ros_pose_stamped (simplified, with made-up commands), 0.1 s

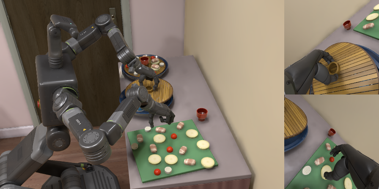R 437 -322 88, 0 0 -100, 100 0 0, 64, tips 15 7 125, 24 86 126, 7 86 125, -10 40 66, -21 39 59. L 479 -33 89, 0 0 -100, -98 21 0, 40, tips 16 -19 124, 24 -74 125, 6 -74 125, -10 -42 56, -22 -42 51. Base. Camera 54 -1394 1063, 22 78 -58, 95 -31 -5
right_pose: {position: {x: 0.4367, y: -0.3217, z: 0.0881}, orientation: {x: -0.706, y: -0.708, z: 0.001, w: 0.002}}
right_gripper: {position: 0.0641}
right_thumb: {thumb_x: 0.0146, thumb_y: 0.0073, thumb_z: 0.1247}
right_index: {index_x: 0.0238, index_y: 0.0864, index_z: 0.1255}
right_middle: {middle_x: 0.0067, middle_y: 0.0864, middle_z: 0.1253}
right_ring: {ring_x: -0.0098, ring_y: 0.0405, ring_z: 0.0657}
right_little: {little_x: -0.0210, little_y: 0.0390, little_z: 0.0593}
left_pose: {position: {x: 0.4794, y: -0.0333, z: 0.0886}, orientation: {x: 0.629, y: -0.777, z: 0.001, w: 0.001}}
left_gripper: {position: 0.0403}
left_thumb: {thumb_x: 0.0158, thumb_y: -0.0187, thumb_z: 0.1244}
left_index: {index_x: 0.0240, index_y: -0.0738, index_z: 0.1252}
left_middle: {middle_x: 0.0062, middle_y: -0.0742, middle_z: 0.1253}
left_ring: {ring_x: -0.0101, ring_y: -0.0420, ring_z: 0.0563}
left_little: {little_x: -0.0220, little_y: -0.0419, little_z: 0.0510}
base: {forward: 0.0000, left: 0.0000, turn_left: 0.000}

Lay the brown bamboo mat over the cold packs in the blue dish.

right_pose: {position: {x: 0.4365, y: -0.3220, z: 0.0883}, orientation: {x: -0.706, y: -0.708, z: 0.001, w: 0.002}}
right_gripper: {position: 0.0642}
right_thumb: {thumb_x: 0.0147, thumb_y: 0.0066, thumb_z: 0.1246}
right_index: {index_x: 0.0238, index_y: 0.0866, index_z: 0.1255}
right_middle: {middle_x: 0.0066, middle_y: 0.0866, middle_z: 0.1254}
right_ring: {ring_x: -0.0099, ring_y: 0.0406, ring_z: 0.0653}
right_little: {little_x: -0.0216, little_y: 0.0390, little_z: 0.0594}
left_pose: {position: {x: 0.4620, y: -0.0403, z: 0.0775}, orientation: {x: 0.622, y: -0.783, z: 0.001, w: 0.001}}
left_gripper: {position: 0.0257}
left_thumb: {thumb_x: 0.0163, thumb_y: -0.0395, thumb_z: 0.1194}
left_index: {index_x: 0.0227, index_y: -0.0633, index_z: 0.1232}
left_middle: {middle_x: 0.0061, middle_y: -0.0636, middle_z: 0.1223}
left_ring: {ring_x: -0.0105, ring_y: -0.0415, ring_z: 0.0569}
left_little: {little_x: -0.0213, little_y: -0.0411, little_z: 0.0516}
